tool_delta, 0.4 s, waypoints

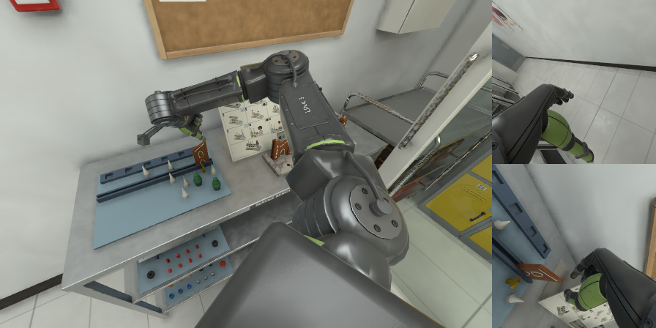R -161 397 531, 49 84 24, -45 1 89, 11, tips 15 28 124, 15 65 125, 6 43 74, -10 40 66, -22 39 59. L -492 309 -311, -1 100 0, 99 1 -10, 96, tips 15 12 123, 21 -106 124, 4 -106 125, -13 -107 122, -28 -104 102. Base. Head -52 46. Camera 564, 0 72 70, 100 0 0

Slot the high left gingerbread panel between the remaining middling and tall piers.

R528508501499500499499t500500500i500500500m500500500r500500500l500500500 L500500500 B500500500
